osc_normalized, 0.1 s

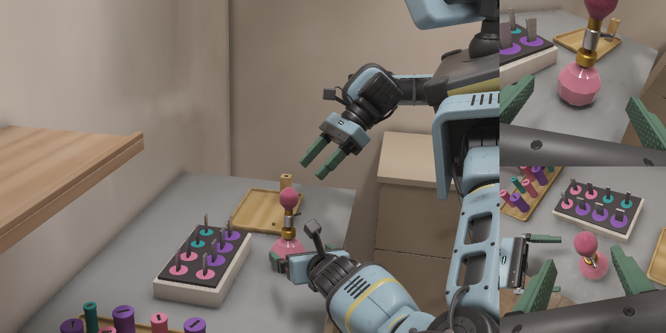R 394 81 233, 51 51 -69, 70 -72 -1, 65. L 380 183 81, 59 -76 -27, -79 -61 0, 110. Base. Camera 83 1128 660, 37 -85 -37, -92 -40 0

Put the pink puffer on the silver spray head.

[-0.001, -0.001, 0.004, 0.000, 0.000, 0.000, -0.19, -0.003, 0.002, 0.003, 0.000, 0.000, 0.000, -1.00, 0.000, 0.000, 0.000]
